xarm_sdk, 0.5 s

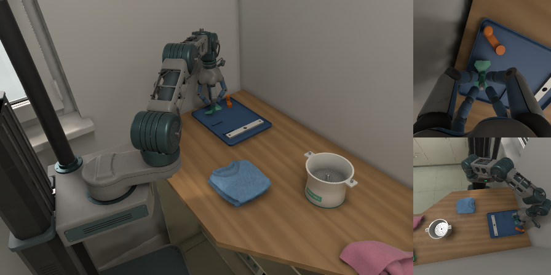R 542 385 65, 0 0 -100, -20 -98 0, 29, tips 0 -24 157, 24 0 157, 0 24 157, -24 0 157. Base. Camera 129 -781 793, 24 76 -60, 93 -36 -8
arm.set_servo_cartesian([542.1, 385.0, 64.6, 179.8, 0.0, -11.5])
arm.set_gripper_position(155)
arm.move_thumb(0.0, -24.3, 157.1)
arm.move_index(24.2, 0.0, 157.4)
arm.move_middle(0.0, 23.9, 157.2)
arm.move_ring(-23.8, 0.0, 157.1)
base.move(0.0, 0.0, 0.0)

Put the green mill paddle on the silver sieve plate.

arm.set_servo_cartesian([542.3, 385.1, 53.0, 180.0, -0.1, -11.4])
arm.set_gripper_position(145)
arm.move_thumb(0.0, -22.4, 157.1)
arm.move_index(21.7, 0.0, 157.4)
arm.move_middle(0.0, 21.9, 157.2)
arm.move_ring(-21.8, 0.0, 157.0)
base.move(0.1, 0.0, 0.0)
